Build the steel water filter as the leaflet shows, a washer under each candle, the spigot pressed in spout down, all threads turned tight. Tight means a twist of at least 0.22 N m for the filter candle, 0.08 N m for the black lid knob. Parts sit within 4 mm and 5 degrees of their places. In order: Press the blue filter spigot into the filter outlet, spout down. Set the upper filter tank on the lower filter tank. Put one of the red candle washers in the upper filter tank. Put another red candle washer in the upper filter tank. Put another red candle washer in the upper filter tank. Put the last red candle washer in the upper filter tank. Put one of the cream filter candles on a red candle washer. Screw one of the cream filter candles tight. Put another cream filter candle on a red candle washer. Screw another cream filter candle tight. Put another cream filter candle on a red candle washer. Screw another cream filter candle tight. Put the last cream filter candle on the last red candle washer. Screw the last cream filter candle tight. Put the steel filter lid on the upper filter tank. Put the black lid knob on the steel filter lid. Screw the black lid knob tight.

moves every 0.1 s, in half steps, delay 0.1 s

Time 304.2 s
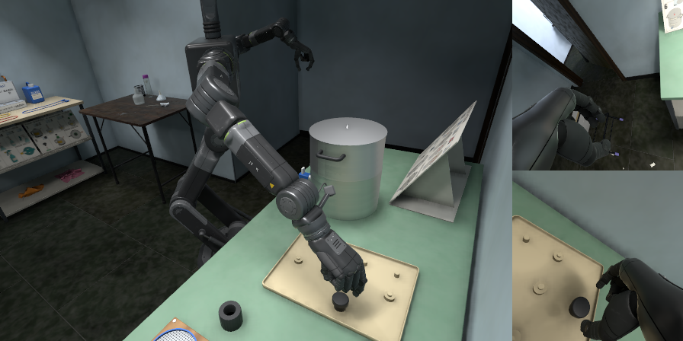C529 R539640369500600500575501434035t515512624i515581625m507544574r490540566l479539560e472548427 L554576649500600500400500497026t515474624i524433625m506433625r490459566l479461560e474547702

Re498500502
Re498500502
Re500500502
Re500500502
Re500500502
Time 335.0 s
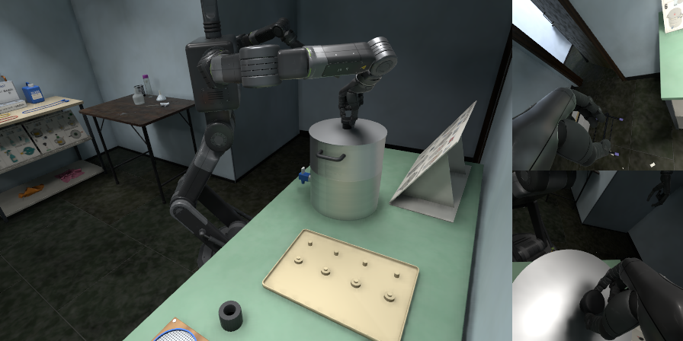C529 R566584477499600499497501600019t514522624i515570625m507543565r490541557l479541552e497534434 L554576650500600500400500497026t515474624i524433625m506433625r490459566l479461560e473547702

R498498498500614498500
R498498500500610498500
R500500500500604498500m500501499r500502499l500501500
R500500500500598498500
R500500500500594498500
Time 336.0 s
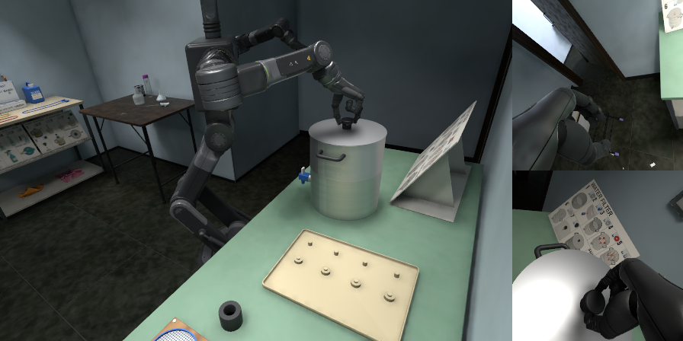C529 R565584476500600501599501485020t514523624i515570625m507545563r490543556l478542551e480539429 L554576650500600500400500497026t515474624i524433625m506433625r490459566l479461560e474547702

R500500502498596500500e575456524
R500500502498578500500
R500498500498544500500
R500498500498518502500
hold
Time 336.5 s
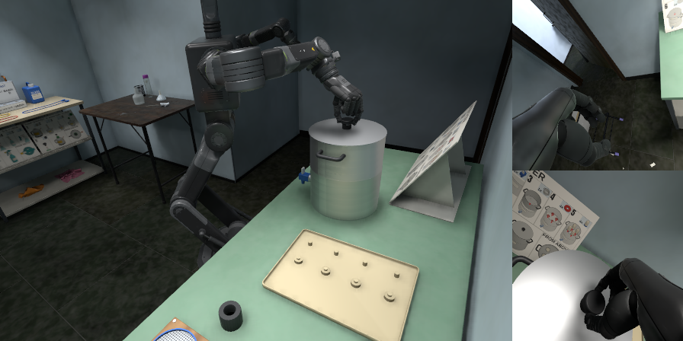C529 R565584476501600501577500437020t513523624i515570625m507545563r490543556l478542551e492533433 L554576650500600500400500497026t515474624i524433625m506433625r490459566l479461560e474547702

Rt504513497
Ri502486497
R500502500500506500500t505524493i504476492m500500501r500499501
R500504500500516500500t506536486i506465485
R500506500500524500500t506537486i506464485
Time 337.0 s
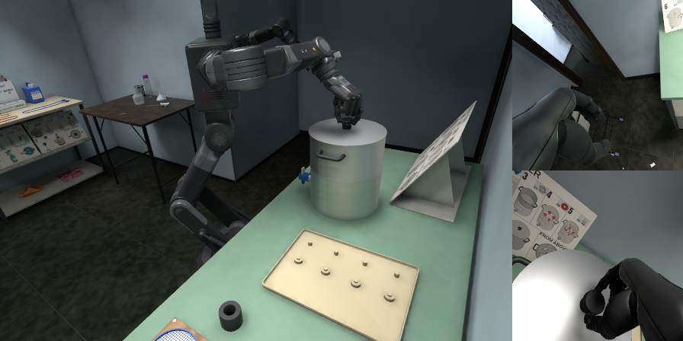C529 R565585476500600501574500433019t514523624i516569625m507545563r490542556l478542551e494532433 L554576650500600500400500497026t515474624i524433625m506433625r490459566l479461560e474547702

R500506500500526500500t507537485i506464484r500501500
R500506500500526502500m500500499
R500506500500526502500r500501499
R498508500500528502500
R498506500500528500500
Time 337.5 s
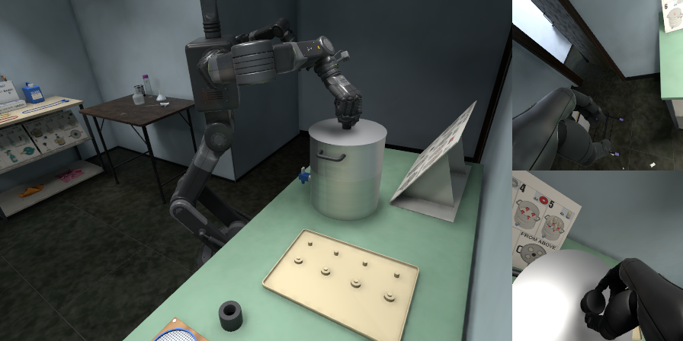C529 R565585476501600500557500418018t513524624i514569625m507545563r490543556l478542551e500530436 L554576650500600500400500497026t515474624i524433625m506433625r490459566l479461560e474547702

R498506500500528502500
R498506500500526502500
R498506500500522502500
R498508500500516502500
R498506500500512502500
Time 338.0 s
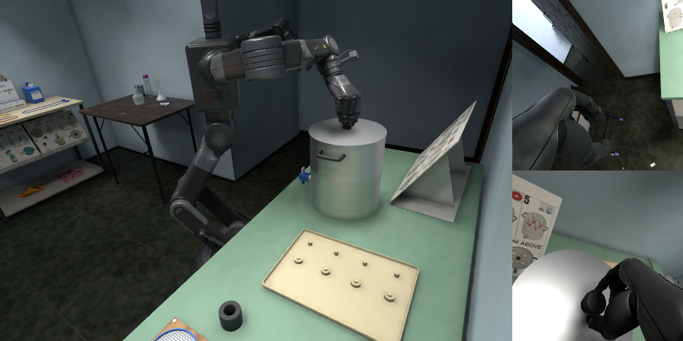C529 R565585476501600500541500409018t511524624i515569625m507545563r490543556l478542551e504529439 L554576650500600500400500497026t515474624i524433625m506433625r490459566l479461560e474547702

R496506499500510502500t512537486i507464485
R500500498500498500500
hold
hold
R498500500
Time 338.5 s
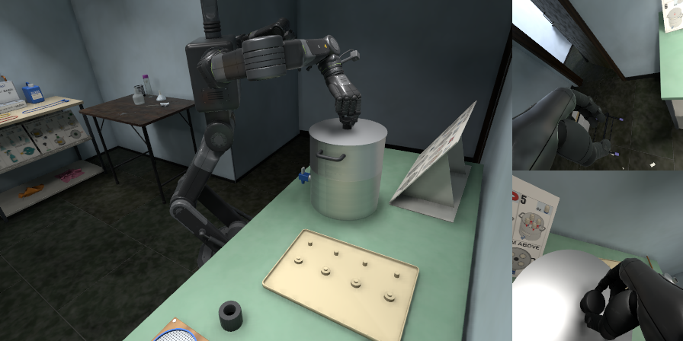C529 R566585476501600500541500409019t514523624i514569625m507545563r490543556l478542551e504529439 L554576650500600500400500497026t515474624i524433625m506433625r490459566l479461560e474547702

hold
Rt505526492i504476492
Rt501506499i501494499
Rt500499500i500501500
Rt500499500i500501500
Rt500498500i500501500
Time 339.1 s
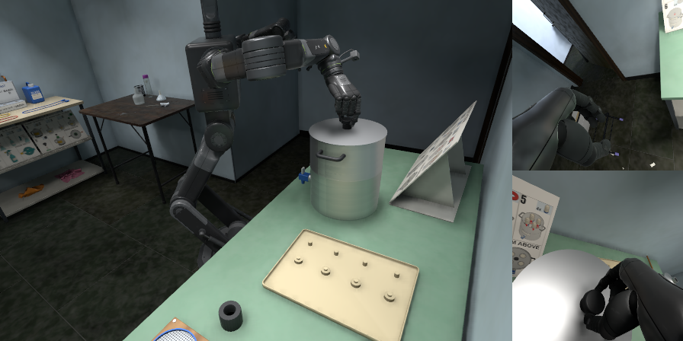C529 R565585476501600500541500409022t514521624i515571625m507545563r490543556l478542551e504529439 L554576650500600500400500497026t515474624i524433625m506433625r490459566l479461560e474547702

Rt500498500i500502500
Rt501493500i500506500m500499503r500499502l500499501
Rt501492500i500509500m500499506r500498505l501498505
Rt500495500i500506500r500499504l500499503
Rt500499500i500502500m500500506r500498506l501498503
Rm500500506r500499505l501498503
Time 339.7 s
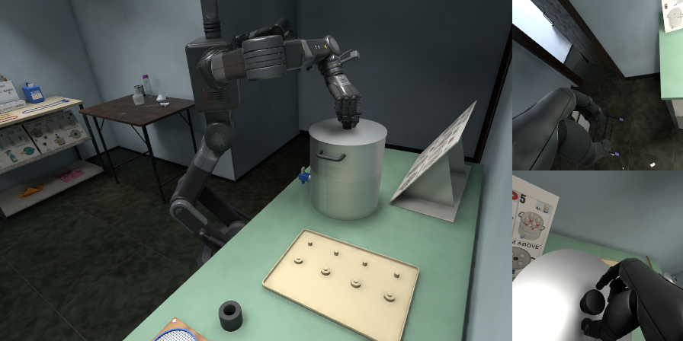C529 R565585476501600500540500409033t515514624i515580625m507544568r490542560l478540555e505529439 L554576650500600500400500497026t515474624i524433625m506433625r490459566l479461560e474547702

Rr500499505
Rr500500502l500500502
R500498500r500500501l500500501
R500490500500498500500l500500501
R500472500500492500500l500500501
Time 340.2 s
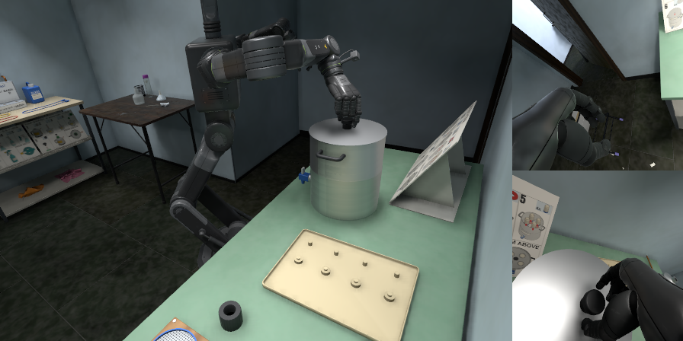C529 R565584476501600500541500409033t515514624i515579625m507544574r490540566l479538558e504529439 L554576650500600500400500497026t515474624i524433625m506433625r490459566l479461560e474547702

R500456498500482500500l500501501
R498448498500462500500
R494452497500442500500
R483458495500432500500
R467466489500430500500
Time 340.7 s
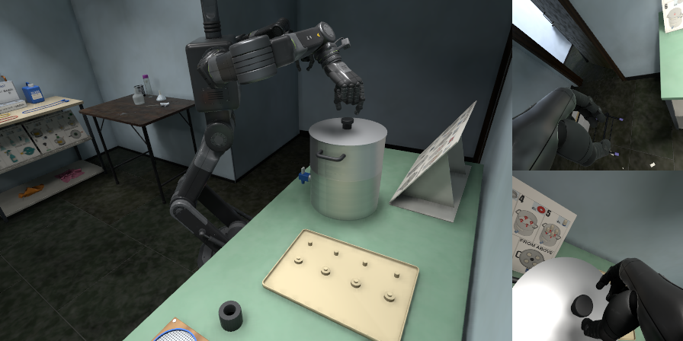C529 R564573476500600500571500429033t515514624i515579625m507544574r490540566l479539559e494530434 L554576650500600500400500497026t515474624i524433625m506433625r490459566l479461560e474547702

R444476483500430500500
R424486478500430500500
R407494474500428500500
R401498473500428500500e362604491
R399500472500430500500
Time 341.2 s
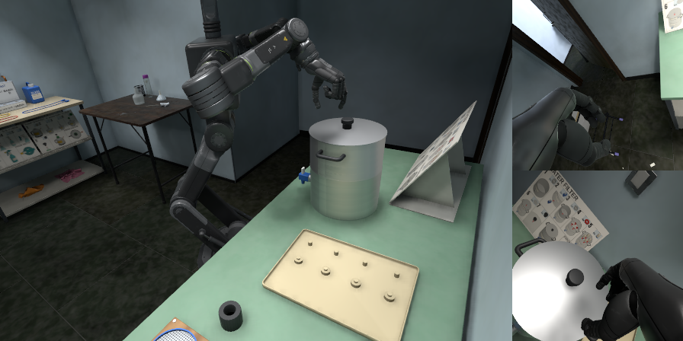C529 R545570470501600500598499482032t515514624i515579625m507544574r490540566l479539559e464548427 L554576650500600500400500497026t515474624i524433625m506433625r490459566l479461560e474547702

R405500475500432502500
R418500477500442502500
R438500482500454502500
R467500489500474502500
hold
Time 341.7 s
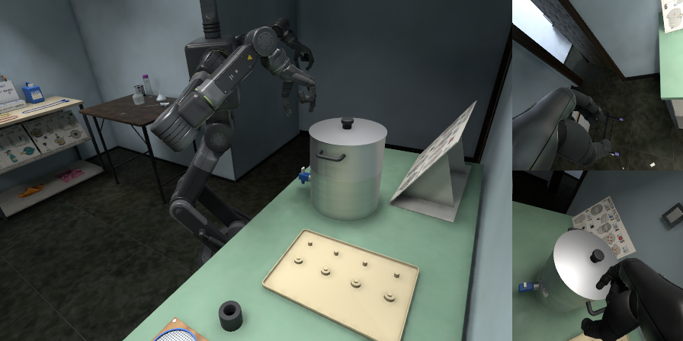C529 R527570466501600500597499526032t515514624i515579625m507544574r490540566l479539559e445565432 L554576650500600500400500497026t515474624i524433625m506433625r490459566l479461560e474547702

hold
hold
hold
hold
hold
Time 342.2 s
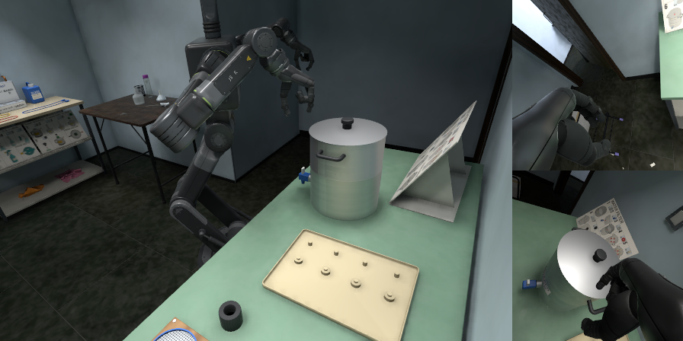C529 R527570466501600500596500527032t515514624i515579625m507544574r490540566l479539559e445565432 L554576650500600500400500497026t515474624i524433625m506433625r490459566l479461560e474547702

R504500501
hold
hold
hold
hold
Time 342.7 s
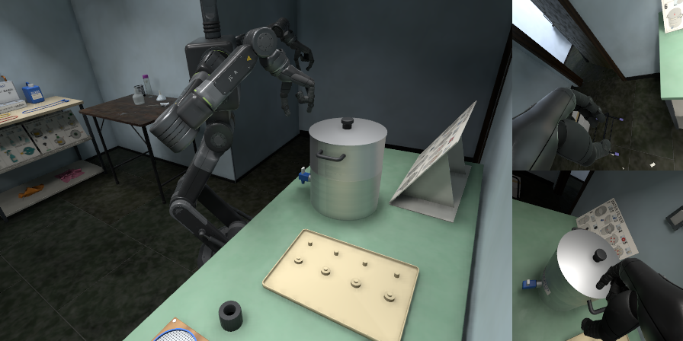C529 R527570466500600500596500527032t515514624i515579625m507544574r490540566l479539559e445565432 L554576650500600500400500497026t515474624i524433625m506433625r490459566l479461560e474547702

done
